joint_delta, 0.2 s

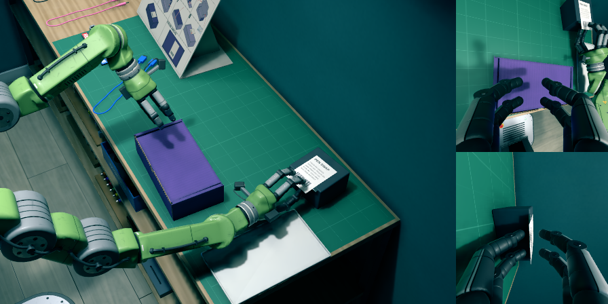R joints 7 36 -10 50 129 -21 -121, 820 -217 878, 99 15 -5, 5 1 100, 22, tips 19 -19 146, 18 19 147, -18 19 147, -18 -19 147. L joints 0 -10 85 37 60 -111 132, 600 93 959, 32 -40 -86, -6 -91 40, 30, tips 18 23 147, 18 -23 146, -18 -23 146, -18 23 146. Torso joints 684. Base. Camera 183 -953 2033, 35 58 -73, 86 -51 0

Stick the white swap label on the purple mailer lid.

R500501500498500500500493t500504500i500496500m500495500r500505500 L500501500500500500500500t500500500i500500500m500500500r500500500 B500500500
